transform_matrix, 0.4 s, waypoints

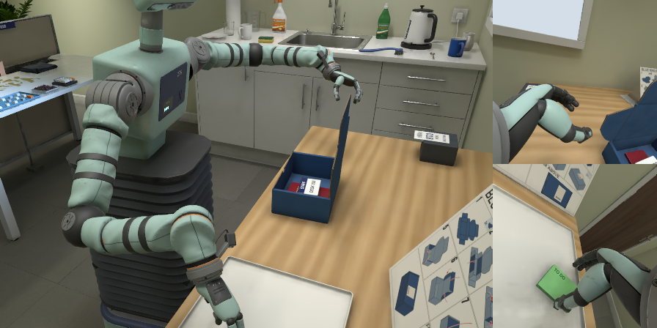R 457 -578 47, 1 -1 -100, 73 -69 1, 65, tips 13 2 105, 18 78 106, 3 81 105. L 613 249 232, 6 -81 -58, -100 -7 1, 43, tips 13 -12 104, 17 -67 105, 3 -68 105. Base. Camera 615 -1030 658, -23 85 -48, 97 26 -1
right matrix: 0.688 0.726 0.009 0.457 0.726 -0.688 -0.011 -0.578 -0.002 0.014 -1.000 0.047; gripper: 0.065; thumb: 0.013 0.002 0.105; index: 0.018 0.078 0.106; middle: 0.003 0.081 0.105
left matrix: 0.047 -0.997 0.056 0.613 -0.577 -0.072 -0.814 0.249 0.816 0.006 -0.578 0.232; gripper: 0.043; thumb: 0.013 -0.012 0.104; index: 0.017 -0.067 0.105; middle: 0.003 -0.068 0.105
base: 0.000 0.000 0.000

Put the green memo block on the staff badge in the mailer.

right matrix: 0.687 0.726 0.011 0.458 0.726 -0.687 -0.012 -0.578 -0.001 0.016 -1.000 0.015; gripper: 0.068; thumb: 0.013 -0.001 0.104; index: 0.018 0.079 0.105; middle: 0.003 0.080 0.105
left matrix: 0.046 -0.997 0.055 0.613 -0.576 -0.072 -0.814 0.249 0.816 0.006 -0.578 0.232; thumb: 0.013 -0.011 0.104; middle: 0.003 -0.067 0.105
